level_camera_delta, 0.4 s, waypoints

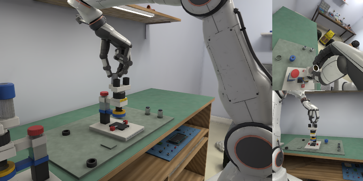R -88 95 799, -4 100 3, 86 2 51, 19, tips 22 46 176, 34 87 178, 9 85 177, -15 61 80, -31 60 72. Base. Camera 359, 0 21 98, 100 -1 0

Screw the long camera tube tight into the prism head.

R500501500498513500498t500499500i500499500m500500500r500501500l501499500
